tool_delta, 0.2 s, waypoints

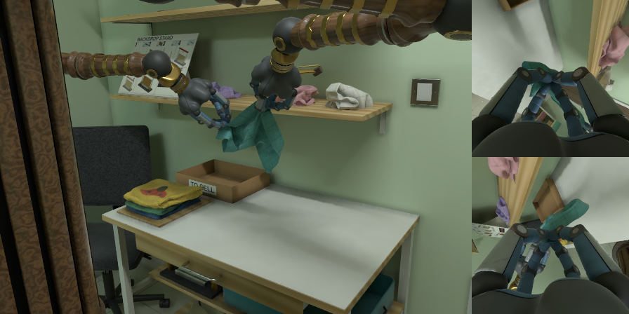R 86 178 1168, -14 65 74, -61 53 -58, 5, tips 0 -13 174, 10 -3 172, -1 11 172, -10 1 172. L -50 252 1298, 65 69 33, 11 -51 85, 5, tips 0 13 175, 10 4 173, -2 -11 174, -12 -1 174. Base. Camera 617, -1 28 96, 100 4 0

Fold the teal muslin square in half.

R496496495499501500495t500513491i481503487m501480486r520499487 L502497501500499500495t500486491i481496487m502521486r522501485
